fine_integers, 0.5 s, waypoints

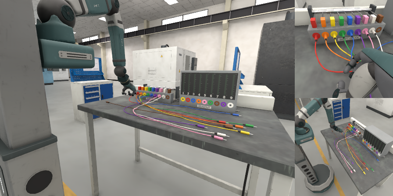R 564 141 69, 15 56 -81, 81 -54 -23, 12, tips 17 28 107, 17 66 108, 7 44 74. Base. Camera -201 -573 260, 81 56 -20, 57 -82 0
56381,14091,6856,-23505,-11461,-5514,1166,1731,2813,10664,1731,6587,10811,655,4372,7395,0,0,0

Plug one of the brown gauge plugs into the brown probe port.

49750,27747,2899,-20060,-18950,-5013,1181,1745,2755,10621,1734,6628,10773,654,4375,7329,5,0,-1
